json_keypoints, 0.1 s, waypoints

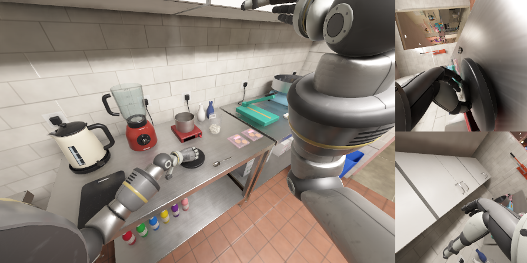R 506 -19 610, 62 78 1, 76 -61 24, 81, tips 13 -10 103, 18 89 104, 3 90 105, -11 90 102, -24 88 86. L 607 176 40, 80 18 -57, -27 96 -8, 37, tips 12 -16 104, 19 -73 106, 3 -57 103, -10 -61 102, -24 -62 92. Camera 134 21 553, 79 19 -59, 24 -97 0
{"right": {"points": [430.8, -112.4, 609.2, 467.6, 11.8, 597.8, 543.7, -49.1, 622.5], "thumb": [12.5, -10.4, 103.3], "index": [17.8, 89.0, 104.3], "middle": [3.3, 89.6, 105.3], "ring": [-10.5, 89.9, 102.2], "little": [-23.7, 87.8, 85.8]}, "left": {"points": [510.8, 154.8, 108.9, 599.0, 203.3, 37.6, 614.4, 148.6, 42.2], "thumb": [12.3, -15.9, 104.3], "index": [18.7, -73.5, 105.5], "middle": [3.2, -57.3, 103.4], "ring": [-10.5, -60.6, 101.9], "little": [-23.6, -62.3, 91.7]}}

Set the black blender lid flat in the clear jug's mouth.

{"right": {"points": [430.5, -112.1, 609.5, 467.4, 12.2, 598.3, 543.5, -48.9, 622.9]}, "left": {"points": [510.7, 154.5, 114.7, 600.9, 196.7, 44.3, 612.4, 155.2, 47.5], "thumb": [14.7, -41.7, 97.1], "index": [17.6, -47.3, 101.4], "middle": [3.2, -57.6, 103.4], "ring": [-10.5, -60.7, 101.9], "little": [-23.5, -62.2, 91.7]}}
